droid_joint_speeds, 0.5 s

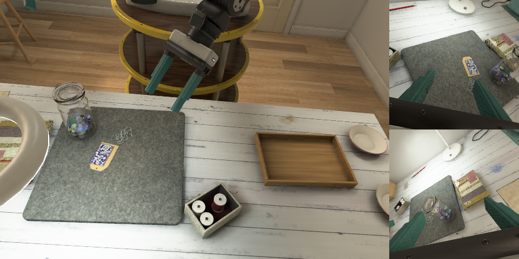R joints 60 9 -1 135 77 48 65, 444 -412 262, 76 21 -61, -3 -93 -36, 110. L joints -7 31 3 131 147 24 4, 597 -33 167, 54 -46 -70, -62 -78 3, 72. Camera 1044 18 590, -64 4 -76, -3 100 8

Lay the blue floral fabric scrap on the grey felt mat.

[0.00, 0.00, 0.00, 0.00, 0.00, 0.00, 0.00, 0.00, -0.79, 0.44, -0.46, -0.55, -0.08, -0.26, 0.59, 0.35]
